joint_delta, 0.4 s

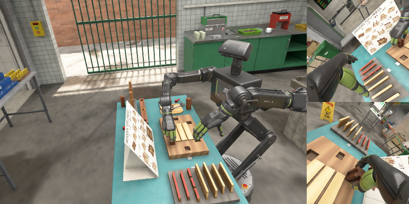R joints 90 15 -93 78 100 -51 -15, 516 76 88, -1 0 -100, 27 96 0, 46, tips 15 16 125, 23 77 125, 6 78 126, -10 40 66, -21 39 59. L joints -18 118 33 91 119 -64 -4, 481 382 313, 0 0 -100, -94 34 0, 96, tips 15 12 123, 21 -106 124, 4 -106 125, -13 -107 122, -28 -104 102. Torso joints 343. Base. Camera 938 972 903, -29 -82 -49, -93 36 -6

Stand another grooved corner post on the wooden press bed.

R564530509551507471589499t500500500i500500500m500500500r500500500l500499500 L501504503495504496499500 T496 B500500500
